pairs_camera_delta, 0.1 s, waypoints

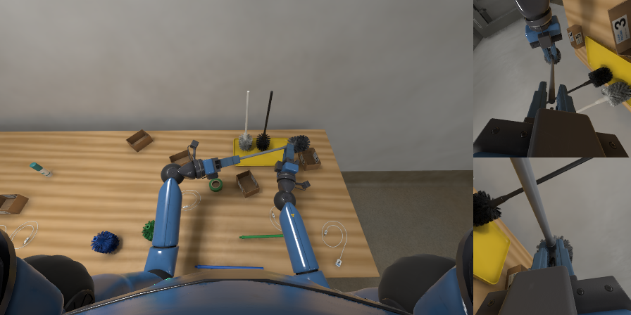R 213 -35 776, 21 -84 51, 19 -47 -86, 15. L -5 9 702, 92 -22 33, -33 4 94, 20. Base. Head 0 55. Camera 1641, 0 -57 -82

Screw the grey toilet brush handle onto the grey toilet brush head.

R: position x=+0 y=+0 z=-1 grip=-14 | L: position x=+0 y=+0 z=+0 grip=-17 | base forward=+0 left=+0 turn_left=-0.1 | head pan=-0.1 tilt=+0.0
